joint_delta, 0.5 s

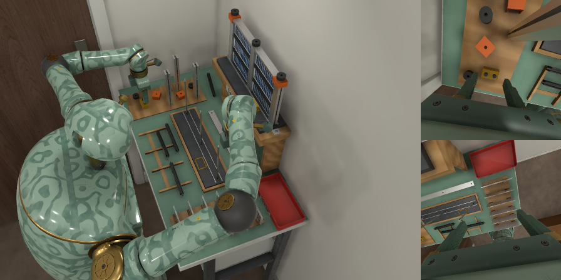R joints 131 8 -101 83 -94 106 -141, 475 13 279, 0 0 -100, 0 -100 0, 110. L joints 113 111 -110 111 -128 100 -25, 295 566 62, 0 0 -100, 8 -100 0, 55. Torso joints 261. Base. Camera 176 -625 1259, 20 58 -79, 95 -32 1

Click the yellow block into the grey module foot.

L499498475494506467513500 B500500500
